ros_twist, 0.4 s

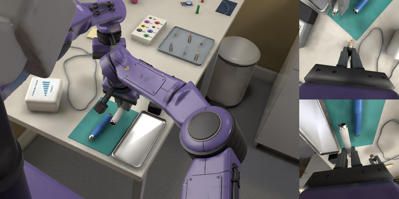R 556 160 55, 31 8 -95, -15 99 4, 16. L 622 261 51, -17 -15 -97, -58 81 -2, 14. Camera -42 -197 801, 63 30 -72, 51 -85 10

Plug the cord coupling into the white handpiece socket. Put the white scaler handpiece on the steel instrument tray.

right_twist: {linear: {x: 0.016, y: 0.020, z: 0.088}, angular: {x: 0.59, y: -0.13, z: -0.34}}
right_gripper: {position: 0.000}
left_twist: {linear: {x: -0.121, y: -0.036, z: 0.137}, angular: {x: -0.41, y: 0.10, z: 0.36}}
left_gripper: {position: 0.000}
